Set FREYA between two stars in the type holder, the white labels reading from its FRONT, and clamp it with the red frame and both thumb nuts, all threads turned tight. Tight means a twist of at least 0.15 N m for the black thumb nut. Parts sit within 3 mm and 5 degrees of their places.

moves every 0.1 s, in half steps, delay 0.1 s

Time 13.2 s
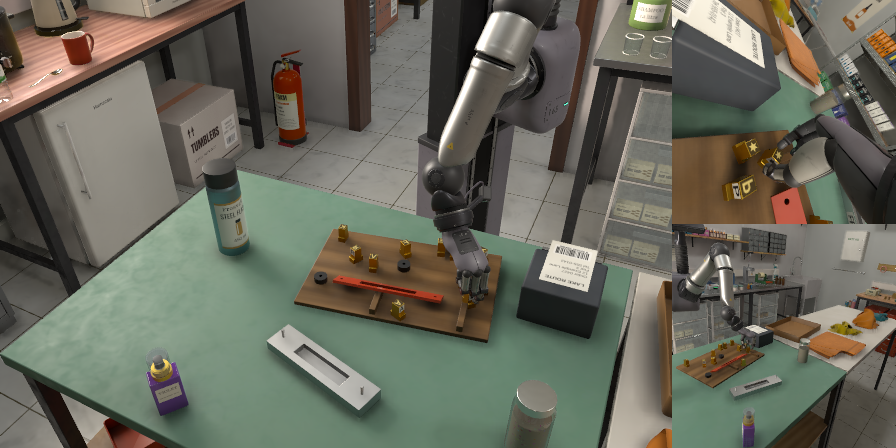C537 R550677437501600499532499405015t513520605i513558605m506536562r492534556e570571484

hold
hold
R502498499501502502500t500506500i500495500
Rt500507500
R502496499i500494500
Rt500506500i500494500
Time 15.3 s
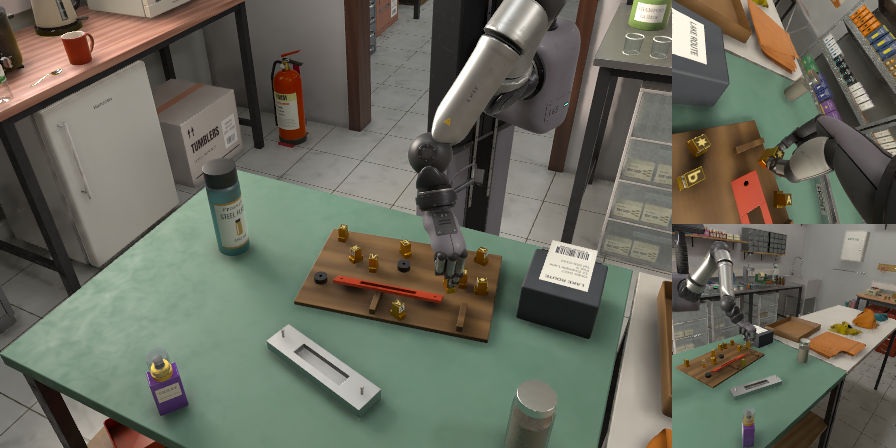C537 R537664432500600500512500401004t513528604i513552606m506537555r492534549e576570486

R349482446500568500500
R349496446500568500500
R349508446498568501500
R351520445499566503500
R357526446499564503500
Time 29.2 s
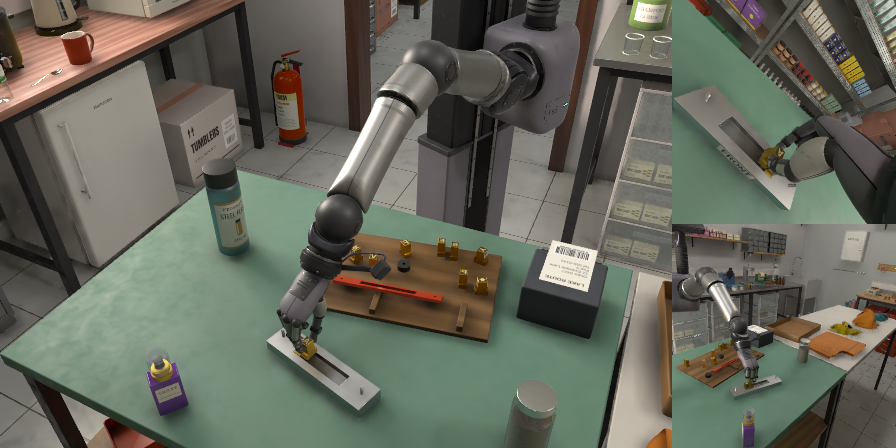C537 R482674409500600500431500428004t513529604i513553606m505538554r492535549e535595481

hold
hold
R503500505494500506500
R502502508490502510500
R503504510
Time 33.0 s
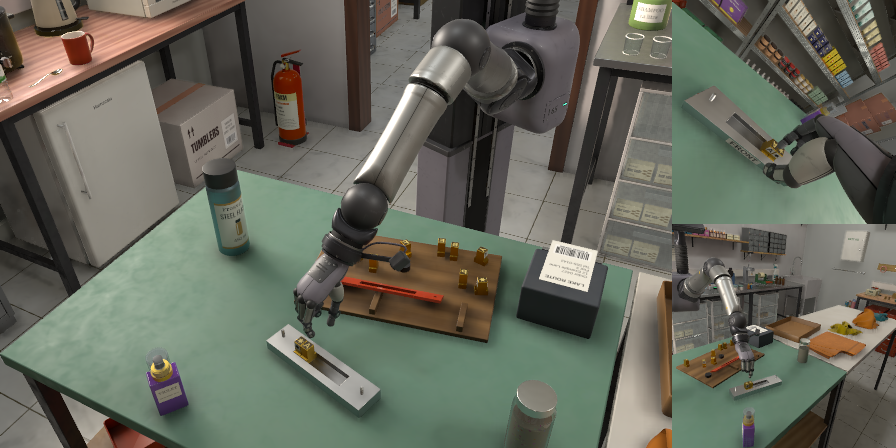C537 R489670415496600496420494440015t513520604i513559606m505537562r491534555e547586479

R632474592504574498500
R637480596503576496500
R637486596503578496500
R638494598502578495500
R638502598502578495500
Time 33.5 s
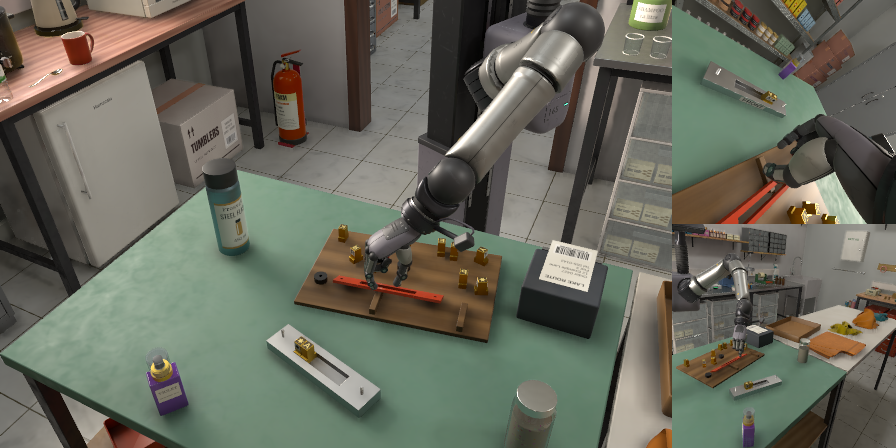C537 R516665434496600499401496488015t513520604i513559606m505537562r491534555e588581476

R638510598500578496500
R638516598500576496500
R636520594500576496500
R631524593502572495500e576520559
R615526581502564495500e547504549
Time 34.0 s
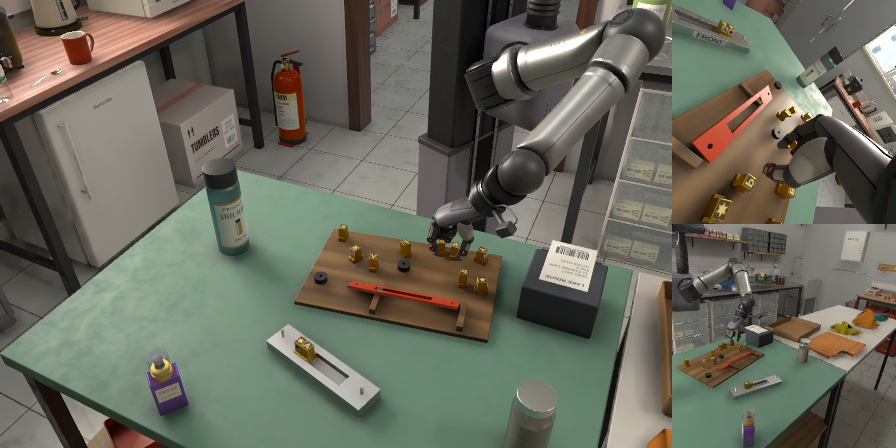C537 R545668454498600499409498542015t513520604i513559606m505537562r491534555e617588487

R590528565501552497500e522490536
R561526544501536497500e503486519
R534528525e492488502
R516526509501508497500e491496491
R506524503e491502487
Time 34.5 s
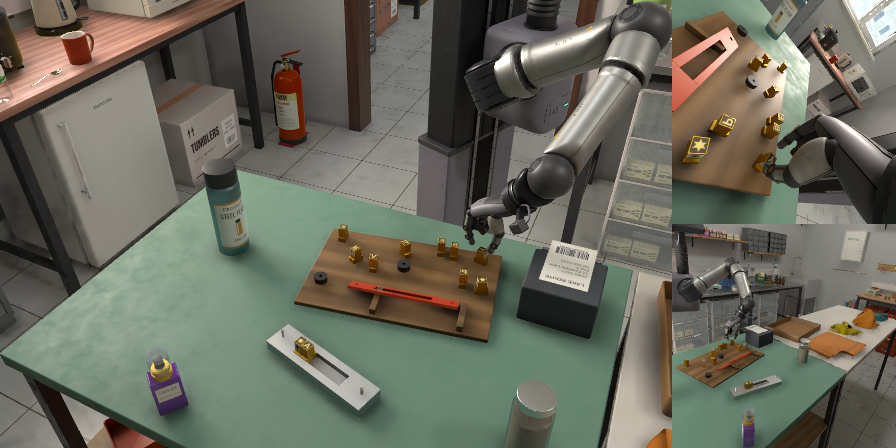C537 R560674465499600500426500567015t513520604i513559606m505537562r491534555e623588494

R503518501
R501512502
hold
hold
hold
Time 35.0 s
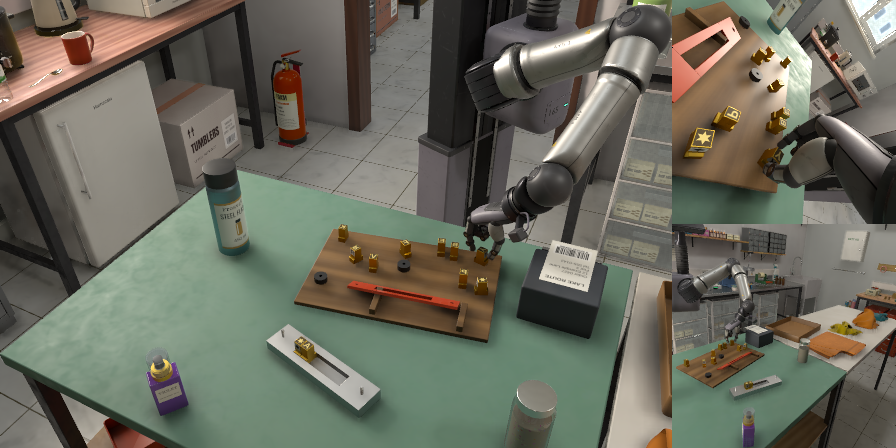C537 R560678465500600500426500568015t513520604i513559606m505537562r491534555e622589492

hold
R503500501t500505500i500493500
hold
Ri501493500
Rt500504500i501493500
Rt500504500i501493500
Rt500501500i500496499
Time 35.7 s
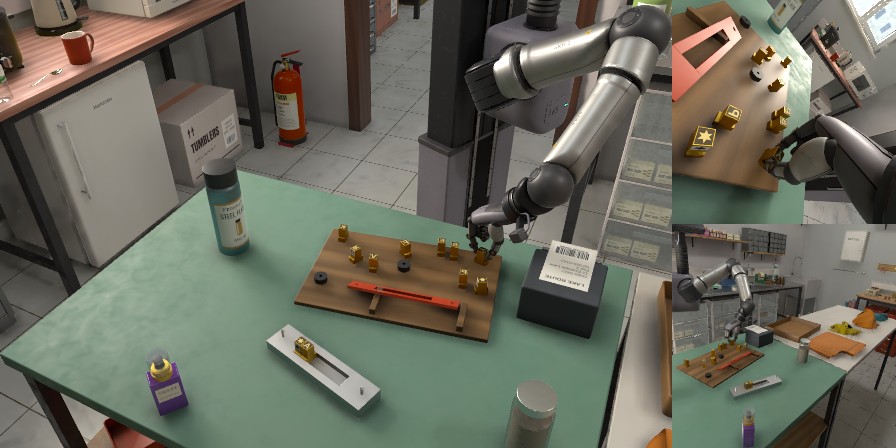C537 R561678465500600500426500568007t513525605i513551606m505537562r491534555e622589492

Rt500505498i501493497m500500499r500500499
R501498502t501508498i501492497m500500497r500500497
R501490502t501510497i501491497
R501478502m500500497e493480508
R501464502t501509498m500500497r500500498e485466515
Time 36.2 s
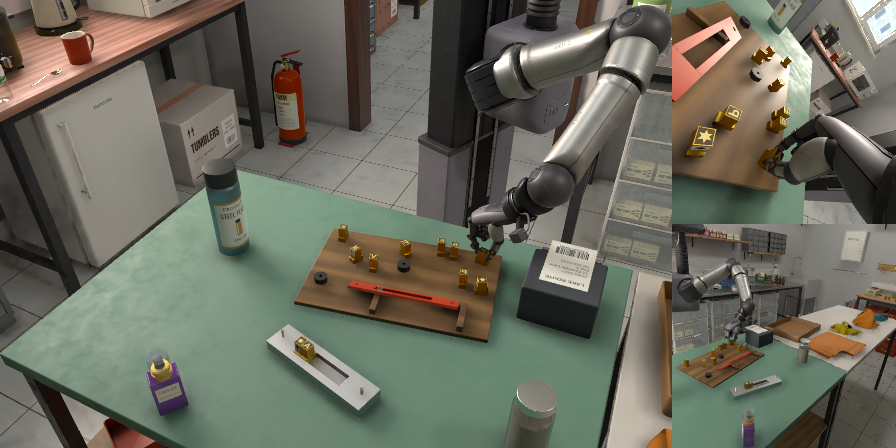C537 R561678465500600500426500568006t513525605i513549606m505537560r491534553e622589492

R498454501r500500498e486462519
R491452496500496500500e489470517
R479456486498488501500m500500497r500500498e487478509
R456460465498472501500
R429464445500458500500
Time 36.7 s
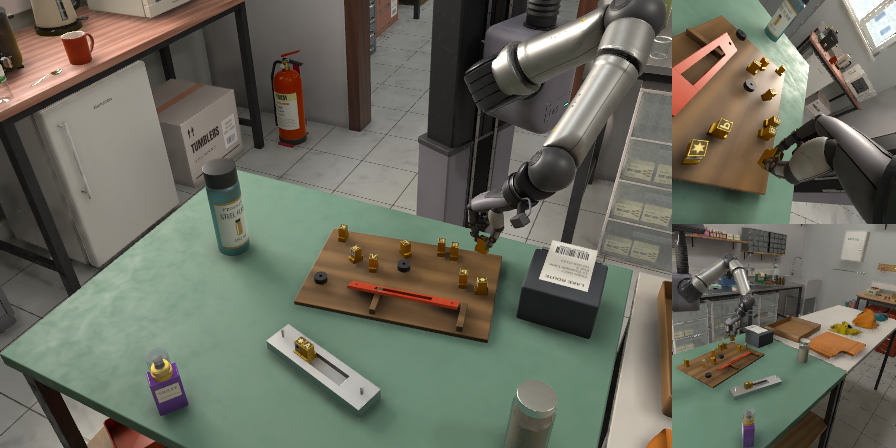C537 R559669464500600500425500566006t513525605i513549606m506537556r491534550e619583495

R402466426500442500500r500501499
R385470415500432500500
R376474406498426501500
R372478404499424503500
R371484402499424503500
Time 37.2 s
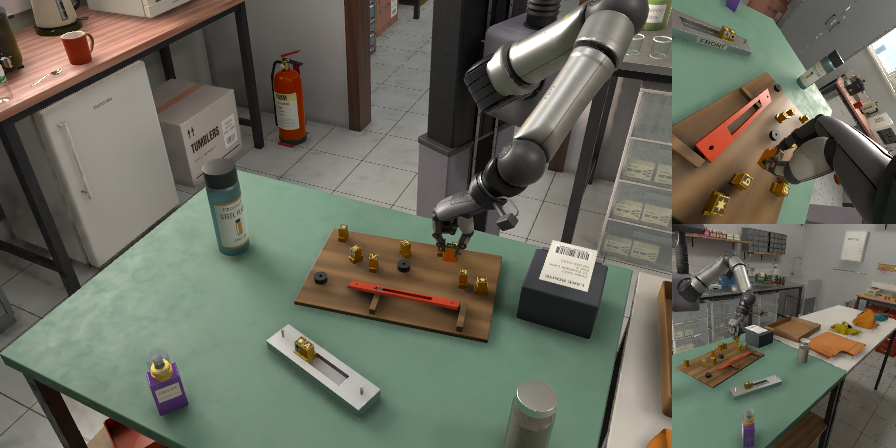C537 R540663448501600500405501531006t513525605i513549606m506537554r491535549e607578488

R371490402498424501500
R370500405498424501500
R370508405498422501500
R370516405498422501500
R374520403498424501500
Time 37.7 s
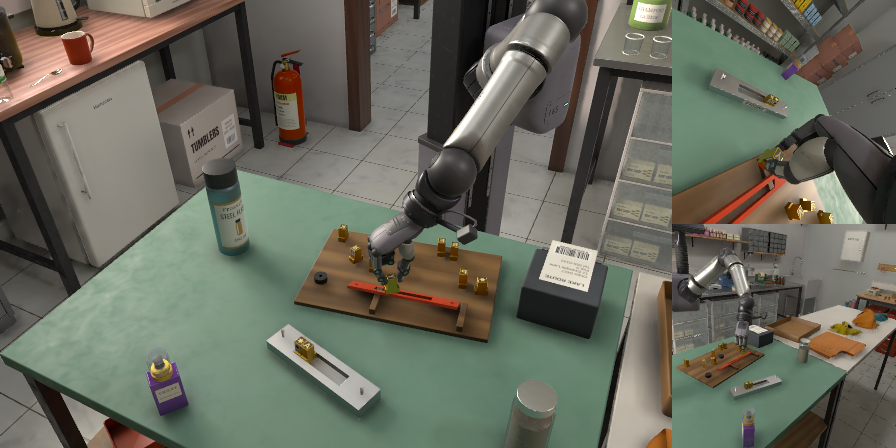C537 R513662428501600501403501477006t513525605i513549606m506537554r491535549e578576479

R381524408496430502500
R393526417496436502500
R418526438496450502500
R443526458498466501500
R471526477498482501500e455552497
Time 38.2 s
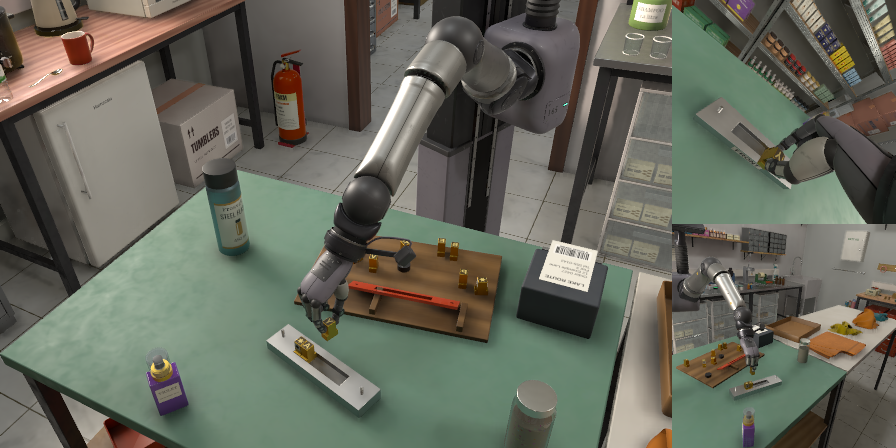C537 R488667409500600501425501434006t513525605i513549606m506537554r491535549e542587481

R490526490e484534491
R498526496498496501500e497522490
R502522499
R503516501
R503508501
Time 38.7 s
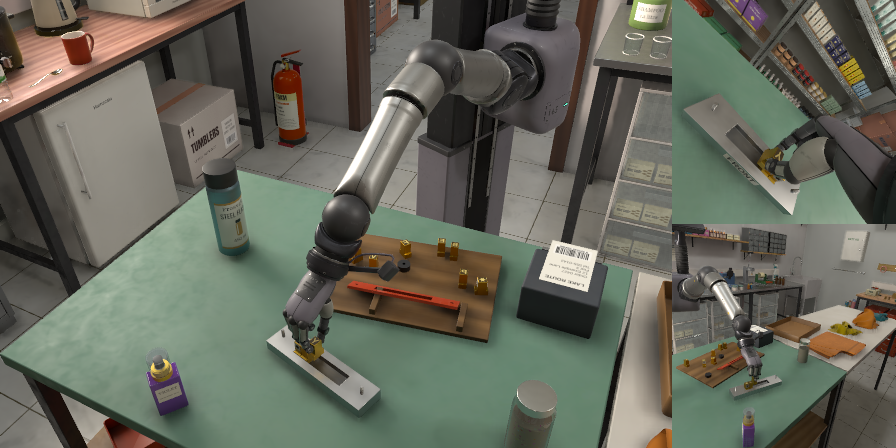C537 R484673406500600500431500427006t513525605i513549606m506537554r491535549e536595480

hold
hold
hold
R499500503500504500500
R496500502500506500500
R496502502500506500500
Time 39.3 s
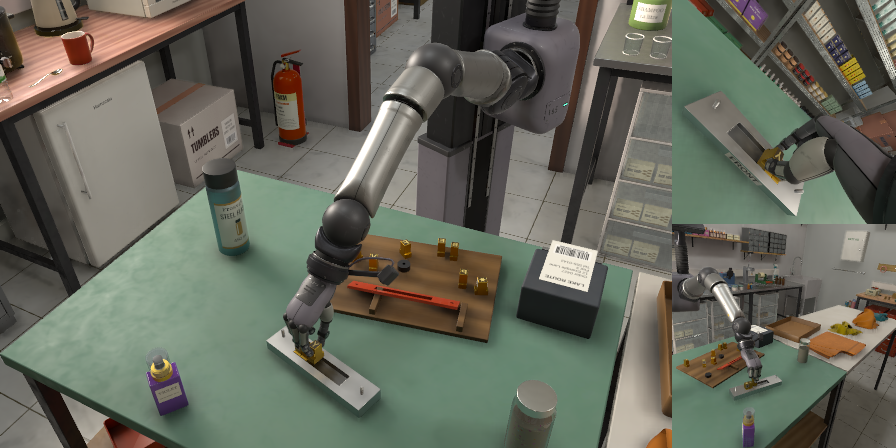C537 R484674406500600500431500428006t513525605i513549606m506537554r491535549e536596479

R499504503
R501506502
R501508502
R503508501
R501508502
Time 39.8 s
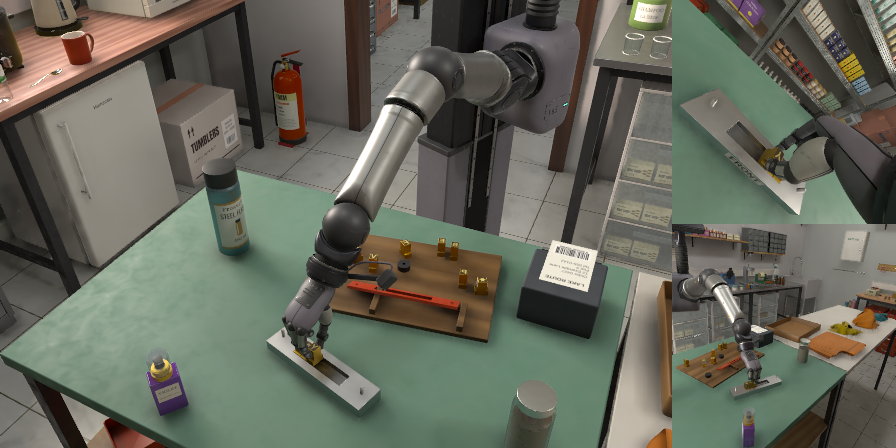C537 R484676406500600500429500429006t513525605i513549606m506537554r491535549e537597479

R501508502
R501506502
R501504502
hold
R502500504
hold
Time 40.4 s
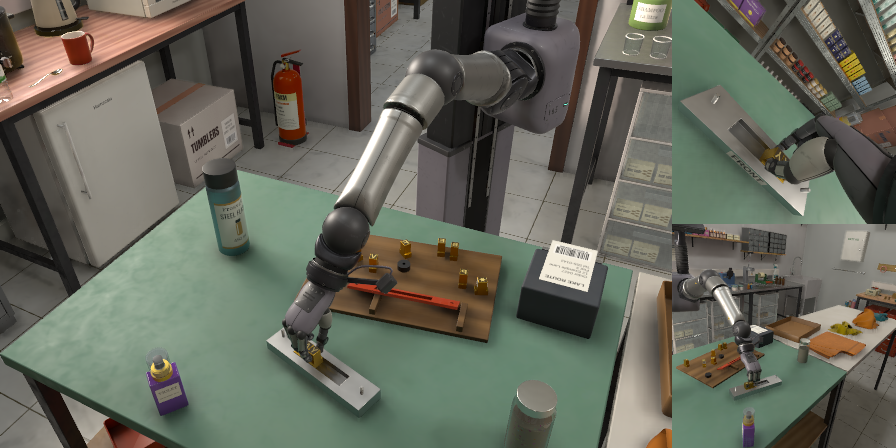C537 R484678406500600500429500429005t513525605i513549606m506537554r491535549e537598478

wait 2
Rt501504499i501496499
R501498502t500499500i500499500
Rt500498500i500501500
Rt500497500i500502500
Rt500496500i499504500
Rt500493500i499510499m500500502r500500502
Rt500496500i500508499m500501503r500499504
Rm500500504r500499505
Rm500500503r500499504
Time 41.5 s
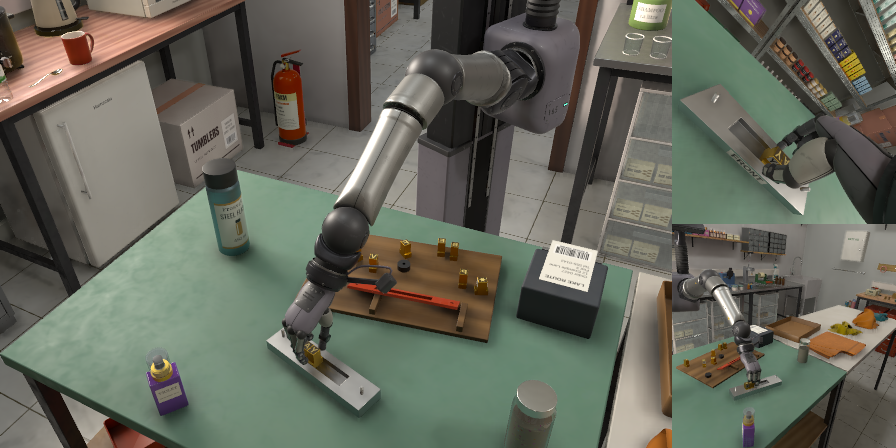C537 R483678407500600500429500429017t513518605i512558605m506537556r491535551e537598478

Rm500499504
Rm500499504
Rt500501500r500500501
R501494502
R501488502
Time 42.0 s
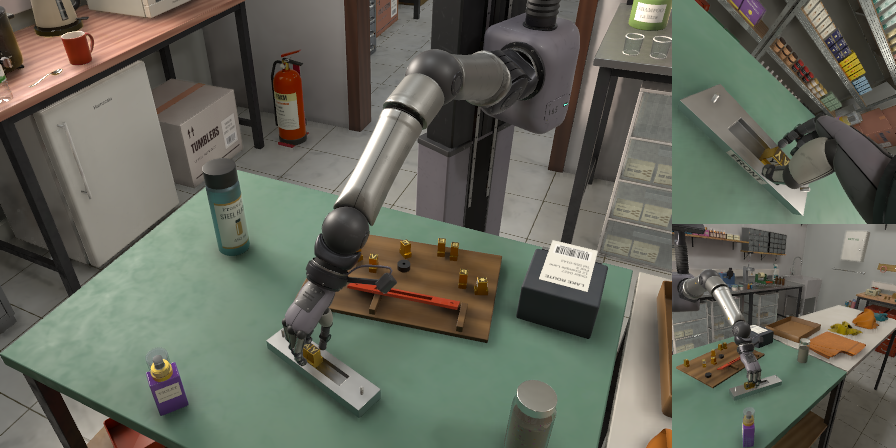C537 R483678407500600500429500429017t513518605i513560605m506536562r491534555e537598478

R501480502
R503470501
R503466501
R503468501
R501476502
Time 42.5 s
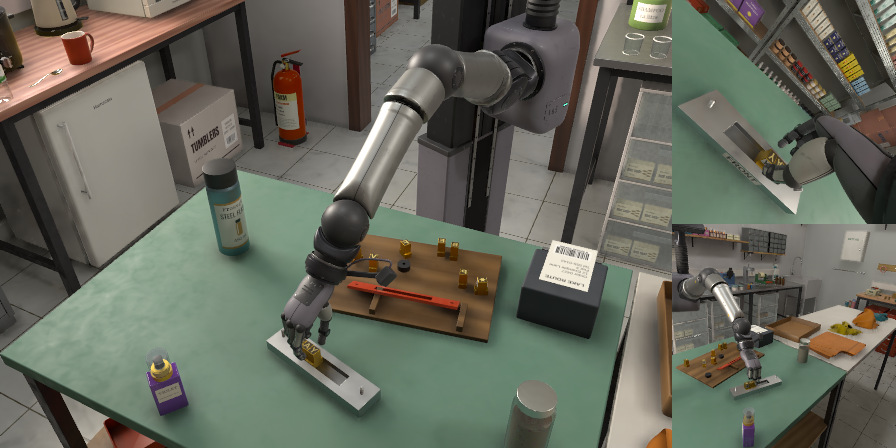C537 R483674406500600500429500429017t513519605i513560605m506536562r491534555e537596479

hold
R501494502
hold
hold
R503492501
R503484501
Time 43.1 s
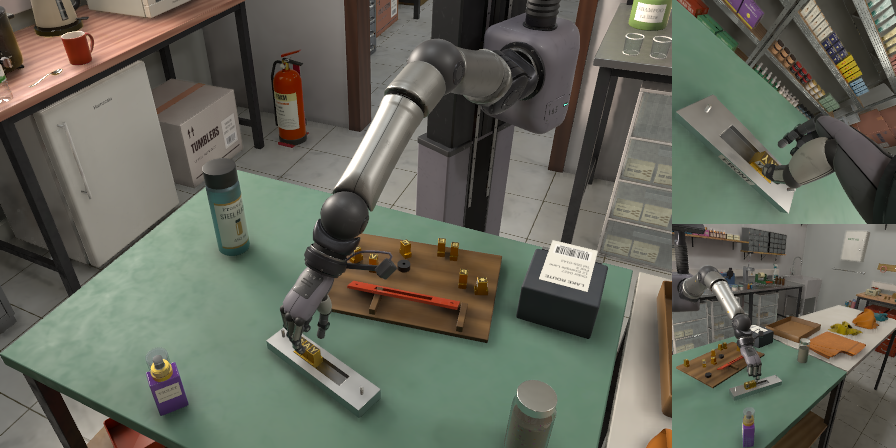C537 R483671407500600500429500429017t513519605i513560605m506536562r491534555e537594480

R503472501
R501466502
R501466502e510488501
R501474502e509492500
R503482501e506496499
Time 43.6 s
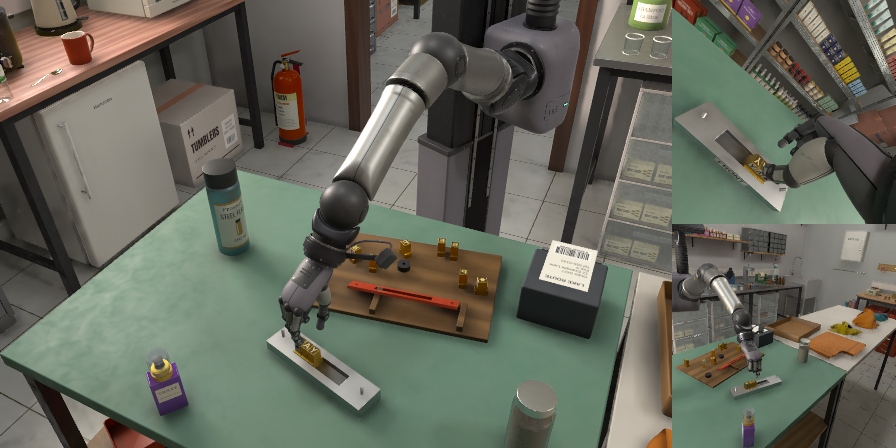C537 R483666407500600500429500429017t513519605i513560605m506536562r491534555e538592481

hold
hold
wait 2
R500498504499500503500
R494498510499500507500
R487496518500498516500
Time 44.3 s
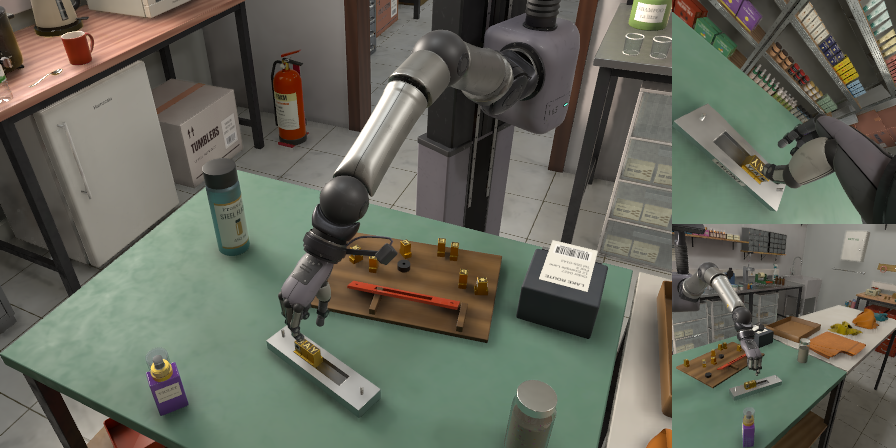C537 R483664407500600500429500429017t513519605i513560605m506536562r491534555e539591481

R480494527499496523500e512482505
R479490537498492530500e515472507
R482488546496486534500e520466512
R490484556496478534500
R506486565495470528500
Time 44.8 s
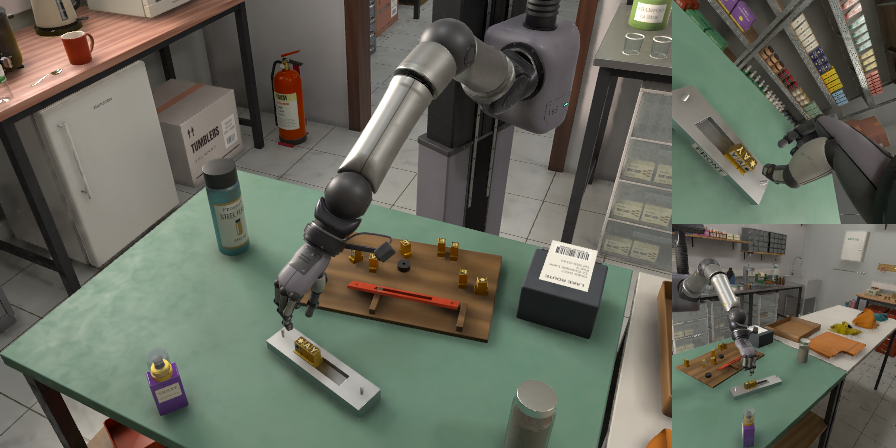C537 R479663412483599499433487427017t513519605i513560605m506536562r491534555e542586482

R526488577494462519500e540452519
R552494590495458507500e544448522
R581502606498454492500e549450523
R610508618500456475500e549450530
R635510629500458459500e548454533
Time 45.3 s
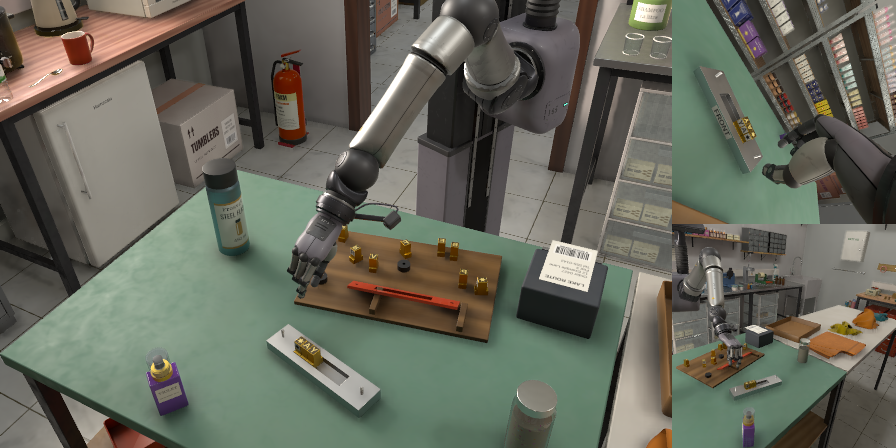C537 R484661428472595488457477413017t513519605i513560605m506536562r491534555e551575486

R655508637502464446500e547456536
R666504637502470437500e544462535
R668496632505476434500e541468533
R660490618505482434500e537474530
R643484599505486438500e531480524
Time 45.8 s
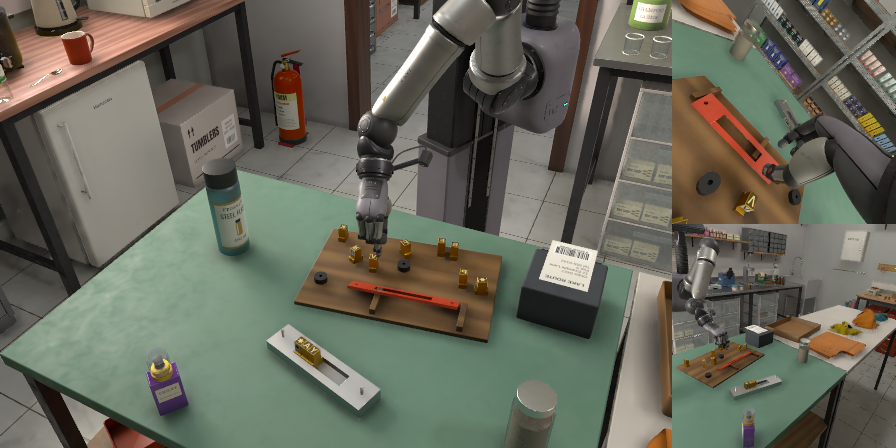C537 R516663456511598486474489404017t513519605i513560605m506536562r491534555e562566493

R620482578503490448500e525486521
R589482554503492460500e517490514
R554488532503496476500e509494509
R526492513e504498503
hold
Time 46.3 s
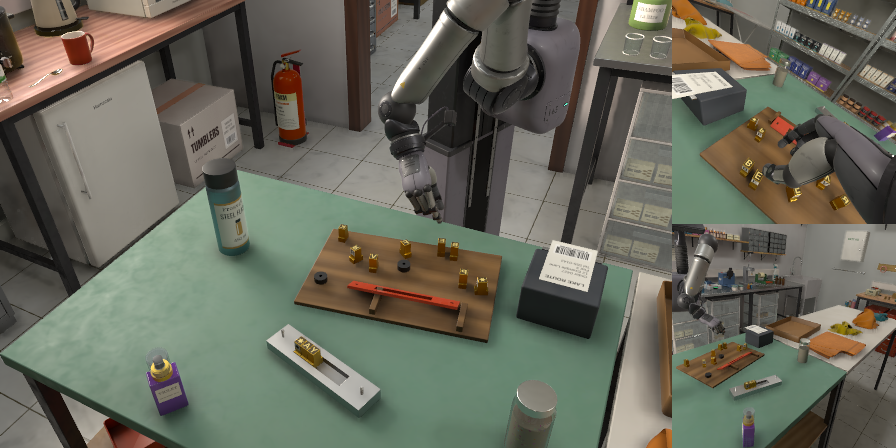C537 R541659472545589490479500402017t513519605i513560605m506536562r491534555e568563497

R503498501
hold
hold
R500506500t500501500e494508489
R500514500t500506499i500496499m500500499r500500499e490514478
R502528499t500501500i500498500m500501500r501500500e486528462
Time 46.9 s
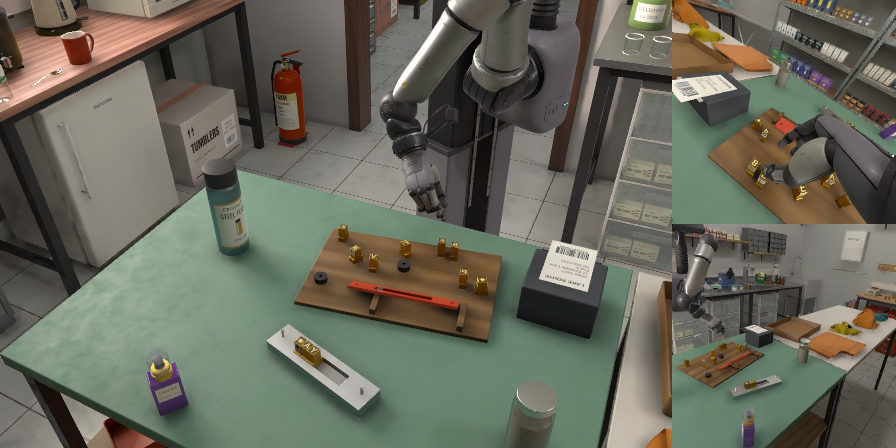C537 R542659473547588490480500402016t513520605i513560605m506536562r491534555e568563497

R503538501t500503499i500498500e482538451
R503548501t500498500i500500501r500500501e476546443
R503552501497500499500e473550442
R500550500e473552446
R501546502e472544458
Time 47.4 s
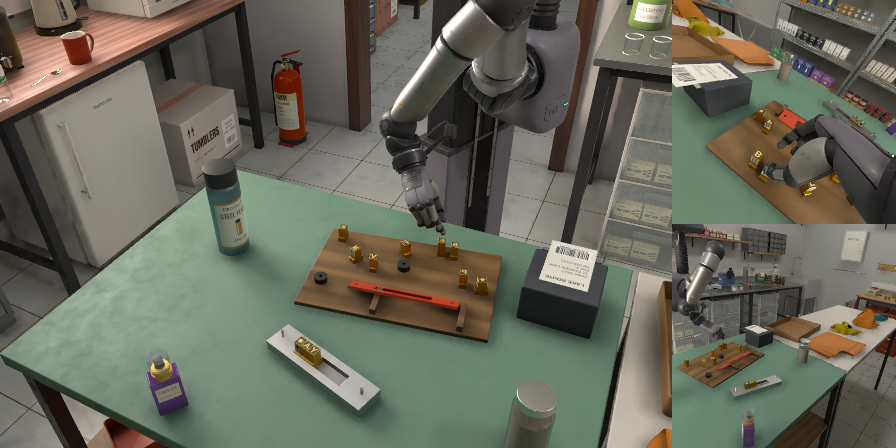C537 R542668472547588490480500402014t513521604i513558606m506537562r492534556e564570487

R501540502e471532472
R503536501
R501528502
R501522502
R503514501
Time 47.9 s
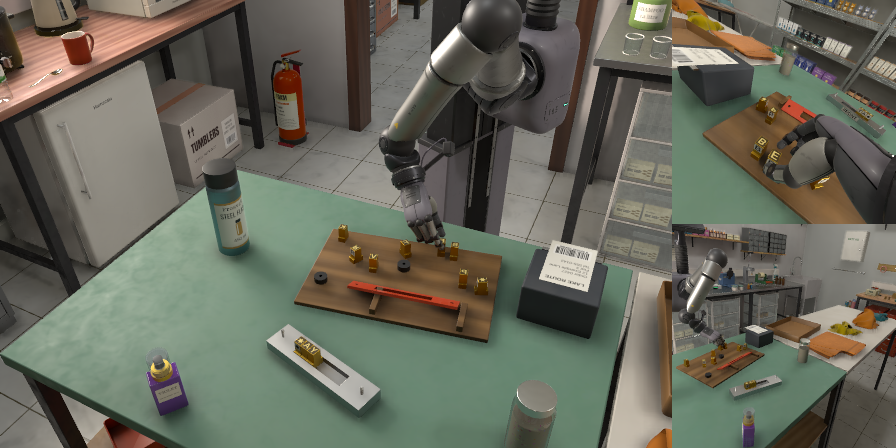C537 R542676472547587490480499402015t513521604i513558606m506537562r492534556e558577481

R502508499
hold
hold
R501500502
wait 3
R503498501501500502500t500504501i500494500
